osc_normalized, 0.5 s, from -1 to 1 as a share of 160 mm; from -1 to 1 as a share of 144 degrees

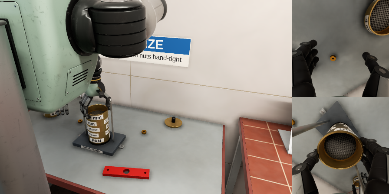R 369 48 184, -1 1 -100, -82 57 1, 96, tips 0 -58 145, 23 51 147, 0 56 146, -23 52 147. L 460 329 102, -1 1 -100, 82 57 0, 110, tips 0 64 145, 23 -62 146, 0 -63 146, -23 -63 146. Base. Camera -329 -433 650, 85 29 -43, 33 -94 1

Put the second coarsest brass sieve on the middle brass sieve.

[0.000, 0.001, -0.002, 0.000, 0.000, 0.000, -0.78, 0.000, -0.185, -0.001, 0.000, 0.133, -0.001, 0.000, 0.145, -0.002, 0.000, 0.133, 0.000, 0.000, 0.000, 0.000, 0.000, 0.000, 0.000, -0.75, 0.000, 0.000, 0.000, 0.000, 0.000, 0.000, 0.000, 0.000, 0.000, 0.000, 0.000, 0.000, 0.000, 0.000, 0.000]
